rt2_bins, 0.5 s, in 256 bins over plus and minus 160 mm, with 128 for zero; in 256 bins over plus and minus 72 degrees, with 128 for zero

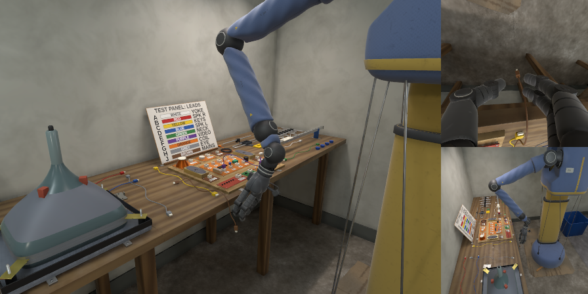R 299 -491 682, 28 -27 -92, 94 27 21, 35, tips 0 -29 176, 15 28 178, -15 28 178. Base. Camera 960 194 1232, -59 -75 -29, -78 62 0

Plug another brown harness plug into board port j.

0 136 120 111 125 126 141 197 128 128 128 128 128 128 128 128 128 128 128 128
